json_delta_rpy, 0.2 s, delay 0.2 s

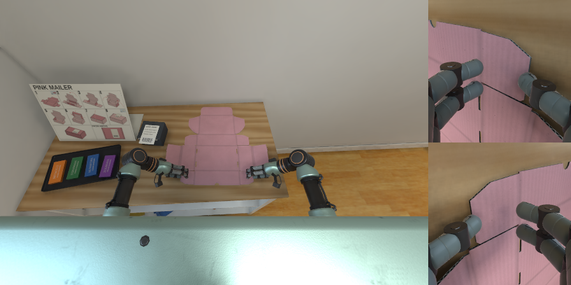R 368 -180 31, 1 64 -77, 0 77 64, 32, tips 0 -26 145, 12 23 146, -12 23 146. L 369 152 32, -1 -63 -77, 1 77 -63, 32, tips 0 26 145, 12 -23 147, -12 -23 147. Base. Head 0 60. Camera 118 0 770, 50 0 -86, 0 -100 0

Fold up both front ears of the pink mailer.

{"right": {"position": {"x": 0.2, "y": 0.5, "z": 13.5}, "rotation": {"roll": 4.2, "pitch": 0.1, "yaw": 0.0}}, "left": {"position": {"x": -0.6, "y": -0.2, "z": 12.2}, "rotation": {"roll": -4.0, "pitch": 0.1, "yaw": 0.0}, "grip": 0.16, "thumb": {"thumb_x": 0.0, "thumb_y": -1.5, "thumb_z": 0.3}}}
